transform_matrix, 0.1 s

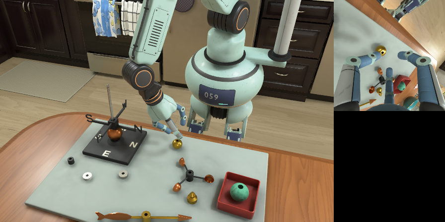R 347 -78 97, -26 38 -89, -2 92 40, 45, tips 0 -31 146, 26 15 147, -26 15 147. Base. Camera 1069 143 720, -76 -27 -59, -33 94 -1
matrix: -0.966 -0.024 -0.257 0.347 -0.124 0.917 0.379 -0.078 0.226 0.398 -0.889 0.097; gripper: 0.045; thumb: 0.000 -0.031 0.146; index: 0.026 0.015 0.147; middle: -0.026 0.015 0.147
base: 0.000 0.000 0.000

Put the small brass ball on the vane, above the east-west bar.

matrix: -0.967 -0.026 -0.255 0.347 -0.124 0.917 0.380 -0.078 0.224 0.399 -0.889 0.080; index: 0.027 0.015 0.147
